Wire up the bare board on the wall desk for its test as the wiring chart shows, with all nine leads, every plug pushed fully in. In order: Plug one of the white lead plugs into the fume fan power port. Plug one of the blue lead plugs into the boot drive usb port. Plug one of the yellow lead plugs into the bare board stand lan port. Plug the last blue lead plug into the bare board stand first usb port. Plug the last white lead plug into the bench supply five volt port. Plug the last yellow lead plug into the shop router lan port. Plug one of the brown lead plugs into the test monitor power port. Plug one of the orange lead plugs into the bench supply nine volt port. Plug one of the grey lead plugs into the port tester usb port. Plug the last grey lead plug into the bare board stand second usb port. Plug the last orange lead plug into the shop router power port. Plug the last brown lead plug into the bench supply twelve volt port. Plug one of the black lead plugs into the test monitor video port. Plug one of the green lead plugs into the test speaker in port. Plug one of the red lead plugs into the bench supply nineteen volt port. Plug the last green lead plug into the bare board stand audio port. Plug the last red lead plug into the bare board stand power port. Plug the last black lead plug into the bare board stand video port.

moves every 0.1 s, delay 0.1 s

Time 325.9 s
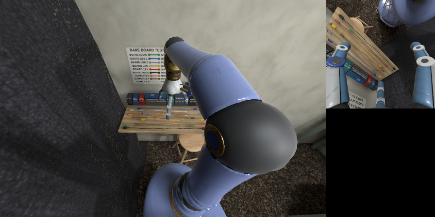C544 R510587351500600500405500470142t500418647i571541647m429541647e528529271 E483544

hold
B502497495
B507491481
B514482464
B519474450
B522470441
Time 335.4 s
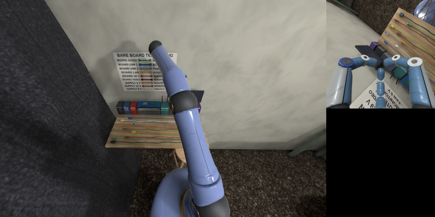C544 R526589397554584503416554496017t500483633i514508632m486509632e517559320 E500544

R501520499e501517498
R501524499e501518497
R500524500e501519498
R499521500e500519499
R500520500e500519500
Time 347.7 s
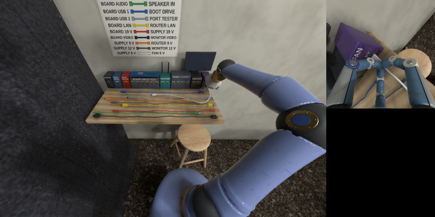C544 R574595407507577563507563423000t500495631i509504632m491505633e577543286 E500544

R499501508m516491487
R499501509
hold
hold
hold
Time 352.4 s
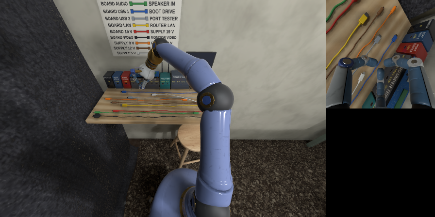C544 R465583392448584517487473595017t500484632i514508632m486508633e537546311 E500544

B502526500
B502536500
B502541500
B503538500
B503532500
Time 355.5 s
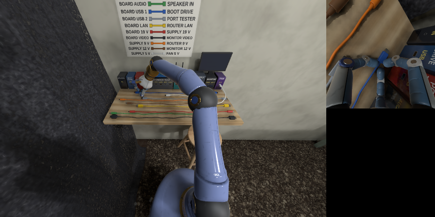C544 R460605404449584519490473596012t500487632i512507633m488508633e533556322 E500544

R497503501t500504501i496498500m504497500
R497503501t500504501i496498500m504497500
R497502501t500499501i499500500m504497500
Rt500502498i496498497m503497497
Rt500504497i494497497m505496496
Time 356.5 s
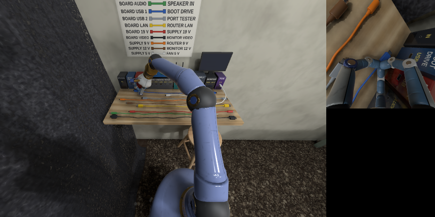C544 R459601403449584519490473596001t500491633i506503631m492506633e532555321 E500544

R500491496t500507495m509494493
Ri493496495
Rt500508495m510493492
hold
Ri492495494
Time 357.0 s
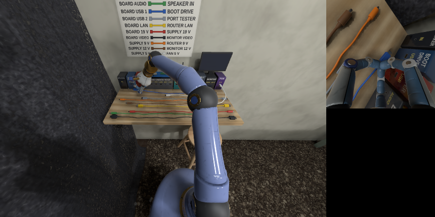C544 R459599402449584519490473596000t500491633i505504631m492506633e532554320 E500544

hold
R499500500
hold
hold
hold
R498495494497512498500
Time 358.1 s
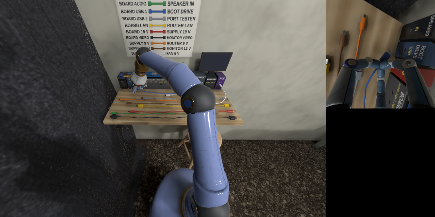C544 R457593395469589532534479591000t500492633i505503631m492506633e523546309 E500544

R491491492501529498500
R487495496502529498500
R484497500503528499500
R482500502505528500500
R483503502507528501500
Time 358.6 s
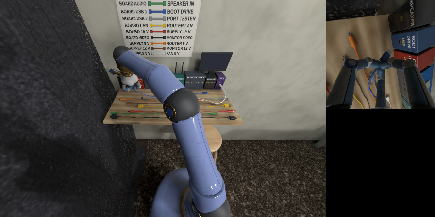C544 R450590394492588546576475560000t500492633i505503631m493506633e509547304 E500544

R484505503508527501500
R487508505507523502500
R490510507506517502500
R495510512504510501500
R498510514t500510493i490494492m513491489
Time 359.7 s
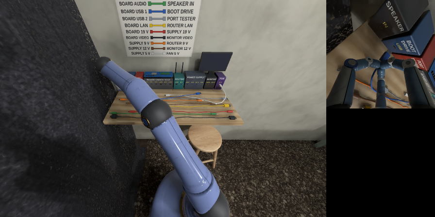C544 R445596400509582556593472525000t500492633i505503631m493506633e495558308 E500544

R502500507503502500500
hold
hold
hold
R500500501
R499501503
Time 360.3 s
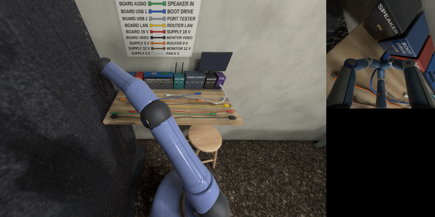C544 R445596403511580559593471522000t500492633i505503631m493506633e495559308 E500544

R500501504
R500500504
R500499504501500500500
R500500505
R501500504t500509493i491495493m512492490
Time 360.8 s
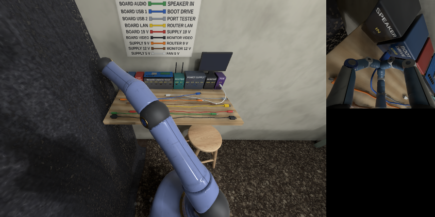C544 R445596405511580559593471522000t500491633i505503631m492506633e494561310 E500544

Rt500510493i490494492m513491489
Rt500511492i488493491m514491488
Rt500512491i488493490m515490487
R501501503
R502501505
R503501507502500500500
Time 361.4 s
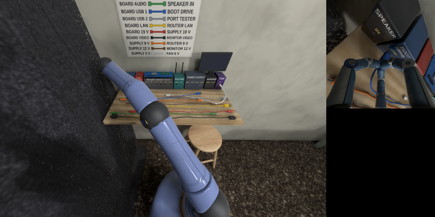C544 R445596405510580559593471522000t500491633i505503631m492506633e493562310 E500544

R503501509
R503500510503500500500
hold
R502500506
hold
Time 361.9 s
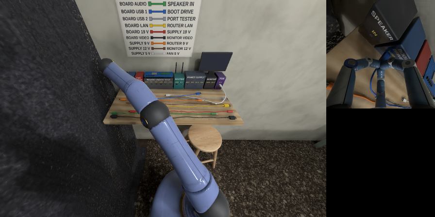C544 R445596407510578562593471522000t500491633i505503631m492505633e494561310 E500544

hold
hold
hold
R501501502
R499500499
R499499498t500508493i492495493m511493490
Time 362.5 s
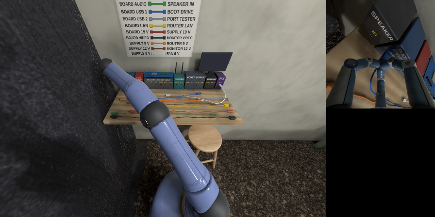C544 R445596407510578562593471522000t500491633i505503631m492505633e494561310 E500544

R499498498t500500497i500500498m502498496
R499495497t500495499i506503501m496501499
R500491494t500495500i507504502m495502500
R501482489m495502500
R504475485499499499500t500498500m497501500
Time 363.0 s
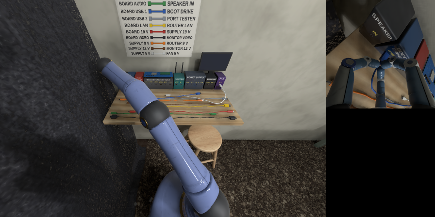C544 R445593405510578562593471521009t500487632i510506632m489507633e494559307 E500544

R507476483496492497500t500497500i503502500m498501500
R511480483492485496500
R516485482490479496500m499501500e530478496
R519491481489474495500
R522494481489471495500
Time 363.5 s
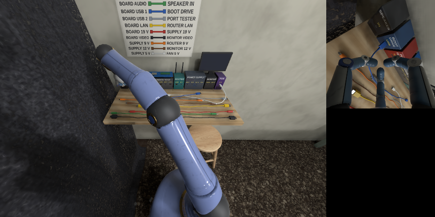C544 R450583395500584554582469548016t500484632i514508632m486508633e507548303 E500544

R521497481489470497500
R522498481490469498500
R522499481492469499500
R522500481494469501500
R522501481495468502500
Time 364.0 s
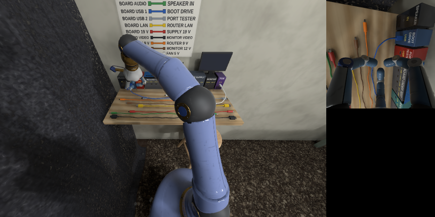C544 R461581384479591535541476588017t500484632i514508632m486508633e524539298 E500544

R522501482496468503500
R521501482497469504500
R521504483499470506500
R520508484500472507500
R517516486500476506500
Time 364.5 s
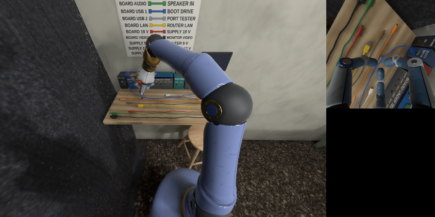C544 R471582375460590516492479598017t500484632i514508632m486508633e535536293 E500544

R514524488501479506500
R513529490501482506500
R513528490502485506500
R507517494501491504500
hold
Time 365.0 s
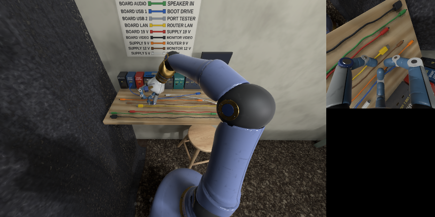C544 R479595367445584501459472587017t500484632i514508632m486508633e542535291 E500544

R500500500
hold
R499501500
R493506502
R486511503e501504511
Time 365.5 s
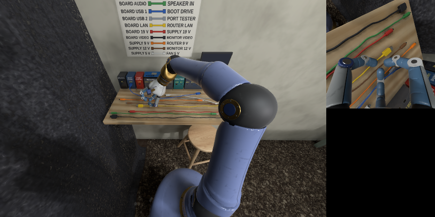C544 R478596367445584500458473586017t500484632i514508632m486508633e542535291 E500544

R484512504
R487512503
R490511502
R494510501
R496510500
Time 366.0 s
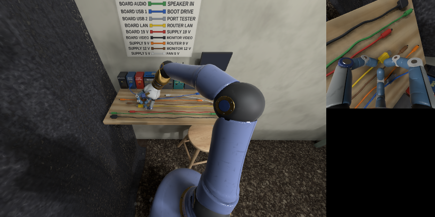C544 R471602369445584499458473586017t500484632i514508632m486508633e542537297 E500544

R498509500t500503500i498499500m502499500
R498506500t500505500i496497500m504498500
R497504500i500499500
R497504500t500504500i500500501m503497500
R497504500t500499500m503497500
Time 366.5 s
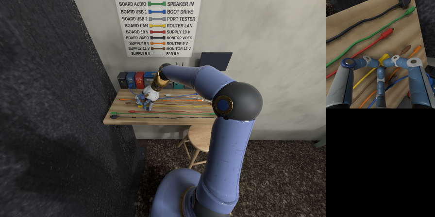C544 R470605369445584500458473586010t500488632i513508632m490507632e541538298 E500544

R496504500i501500501m503497500
R496504500m503497501
Rt500501500i499500500m501499499
R497503499t500503498i496498498m503498497
R497499499
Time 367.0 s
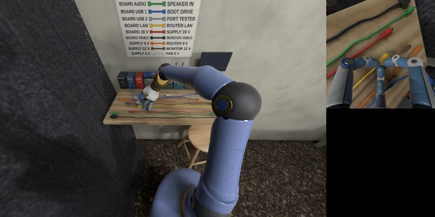C544 R469605369445584500458473587009t500488632i514507631m492505632e541538298 E500544

R497493499t500503499
R499485500i497499499m503498498
R500481500t500503499i497499499m504497497
R500487500t500504498m505496496
Ri497498499m506496496
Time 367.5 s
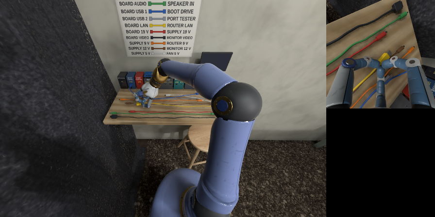C544 R469598369445584500458473586005t500489632i510505629m492505632e541537297 E500544

Rt500505497i496498498m507495495
Rt500506497i496498498m508494494
Ri496498498m508494494
R498498500t500507496i496498498m509493493
R487486498500501499500i495498498
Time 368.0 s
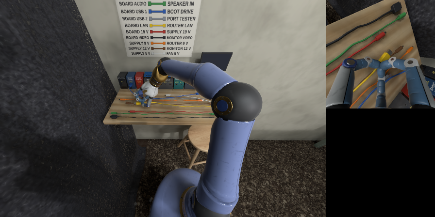C544 R468598369445584500458473587001t500490632i507504629m493506632e541537297 E500544

R476474496499503498500i495498497m510492492
R470468495499504498500
R469468496500504499500
R468469496500504499500
R467471496499504499500
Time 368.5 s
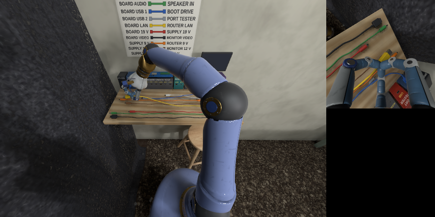C544 R453582367448586502463475589001t500491632i507503629m493506633e532538299 E500544

R464474495499504500500
R465477495500504500500t500508495i494497496m512491491
R472481498500507498500t500509494i493496495m513491489
R483487502499511497500t500511493i491495494m514490488
R504497508499517497500m514490487
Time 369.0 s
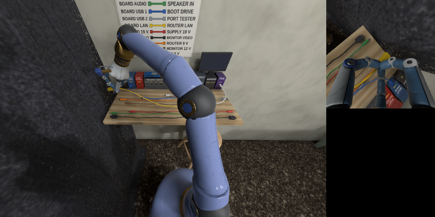C544 R438571366452588507473478594000t500491632i506503629m494506633e519544304 E500544

R523506513499523496500t500509494i493497495m513490489
R534511516499526495500t500508495i494498496m511491491
R535512517499527495500t500509494i493497495m512490490
R536512517500527496500t500510493i492496494m514490488
R537512517501528497500t500511491i490495492m515489486
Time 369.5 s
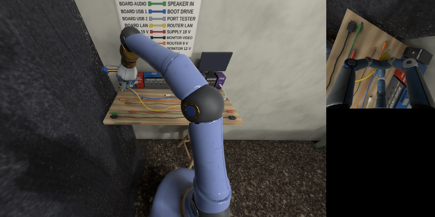C544 R454577375467591524518481597000t500491633i506503630m494506633e524538296 E500544

R537512517503528498500t500511492
R536512517504527499500
R536512517505528501500
R535512517505527502500
R536513517506527502500
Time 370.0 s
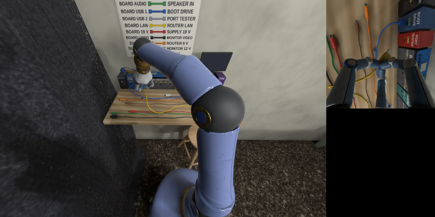C544 R475584385484589543564476573000t500492633i506503630m494506633e527534288 E500544

R535513517508527503500
R536514516509527504500
R534515515509525505500
R528515515508520505500
R521514515507515504500
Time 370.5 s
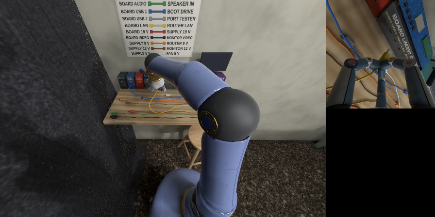C544 R493591394501581559591475533000t500492633i506503630m494506633e529533284 E500544

R511512516504508502500
R503510516
R501505510t500510493i492496494m513490488
R500501503t500508495i494497496m511491491
hold
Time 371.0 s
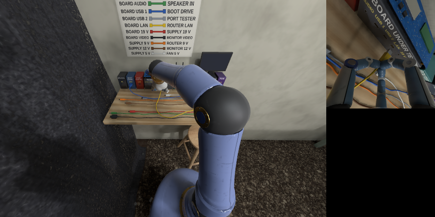C544 R497596400504579561594476525000t500492633i506503630m494506633e528534288 E500544

Rt500508494
R500500501i493497495
R499501503500500498500
R498502505500501497500
R498501504
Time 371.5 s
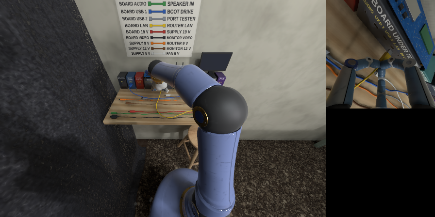C544 R496596402506579561593473525000t500492633i506503630m494506634e527535290 E500544

R500500501500500499500
hold
hold
R500499501499500500500
R500499502497500500500
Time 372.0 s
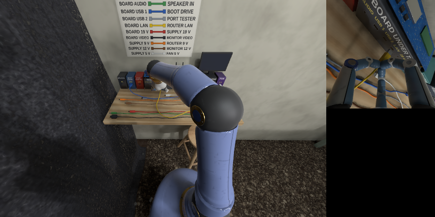C544 R496596402507579561593473525000t500492633i506503630m494506634e526535290 E500544

R500500503
R500500504
R500499505
R500500505
hold
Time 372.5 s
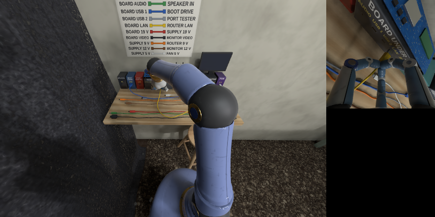C544 R496596404507581559593473526000t500492633i506503630m494506634e526536293 E500544

hold
Rt500510493i492496494m513490489
R500500501t500511492i491495493m514489487
Ri490495492m516488486
R501500503
R501500506
R501501507501500500500t500512491
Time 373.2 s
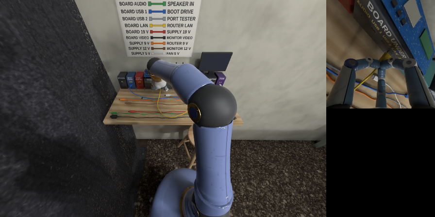C544 R496596405507580559593473526000t500492633i506503630m494506634e526537294 E500544

R501501507502500500500
R501500508
R501501510502500500500i490495492
hold
hold
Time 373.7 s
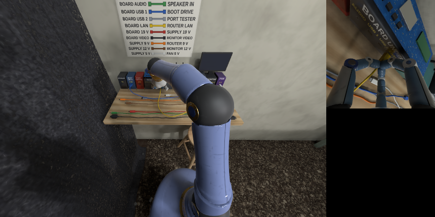C544 R496596407507579561593473525000t500491633i506503630m494506634e525537295 E500544

hold
R500501502
R500500499m516489486
R500500498t500508494i493497495m511491490
R500498497t500500497i500501499m501497495
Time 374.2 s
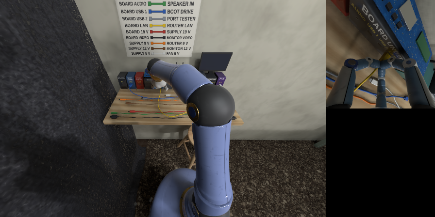C544 R496596407507579561593472525000t500492633i506503630m494506634e525537294 E500544

R500492495t500495499i505504502m495500498
R500484491500499500500t500495499i506504502m493501498
R501477487499498498500t500495500m494502500
R504474485498495495500t500497501i503502501
R509480485496489489500t500497501i503502501m497502501
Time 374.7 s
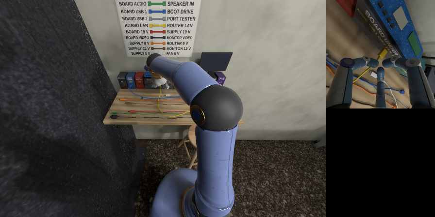C544 R497587401507579561591469529013t500485632i512507632m487507632e527534289 E500544

R514487487494483483500
R515492489492479479500t500499500
R517494489491478478500
R518495489490477478500
R517496490489477479500
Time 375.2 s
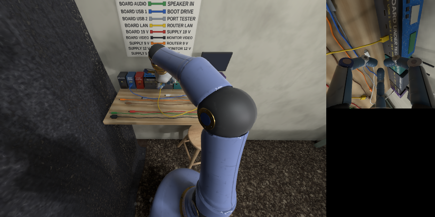C544 R506582395515583553557448564017t500484633i514508633m485508633e530533286 E500544

R517497493489476480500
R517498497488476480500
R517499499488476480500
R517501500487476481500
R518500500487476482500
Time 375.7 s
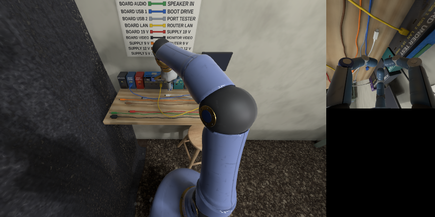C544 R515582392524587544502454589017t500484633i514508633m485508633e531534289 E500544

R518499501486475482500
R518500501486475482500
R517500501485475483500
R517500500485475484500
R517500501484475484500e505505512
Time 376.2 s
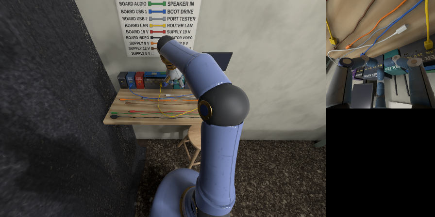C544 R525582392533588534449486585017t500484633i514508633m485508633e532536294 E500544

R517499501483475485500e505506513
R517500501483476486500e504506512
R517500500483475486500
R518500501482475487500
R517503502481475487500
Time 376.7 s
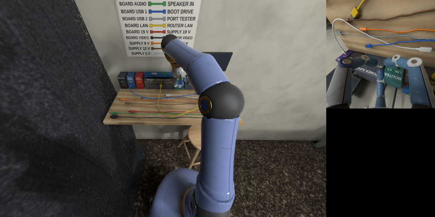C544 R535582392542587524417527549017t500484633i514508633m485508633e534539301 E500544

R517507503482476488500
R517515506482477489500
R516523509481477490500
R516528511481477491500
R515527510483480492500
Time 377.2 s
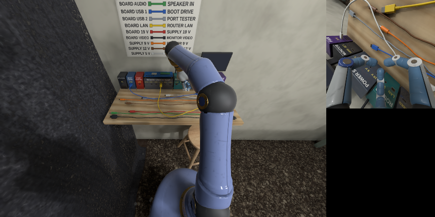C544 R543590395550585515414550502017t500484633i514508633m485508633e535543307 E500544

R509517506489487494500
hold
hold
R500500500
R501501500500500501500
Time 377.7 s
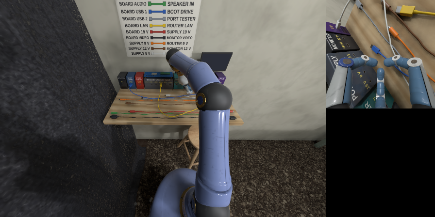C544 R546596397554584512418555481017t500484633i514508633m485508633e536546311 E500544

R508506501499500503500
R514511503499500505500
R516514504499499506500
R515514502499499506500
R512513501499499504500
